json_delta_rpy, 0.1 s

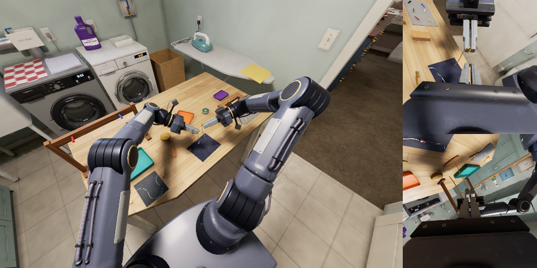R 417 -343 191, 27 91 -32, -83 39 39, 4. L 430 -294 172, -57 -68 -47, -82 44 36, 4. Camera 35 -47 717, 51 -37 -78, -58 -82 0

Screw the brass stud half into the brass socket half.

{"right": {"position": {"x": -0.3, "y": 3.8, "z": -2.3}, "rotation": {"roll": -0.3, "pitch": -0.5, "yaw": 0.3}, "grip": 0.00}, "left": {"grip": 0.00}}
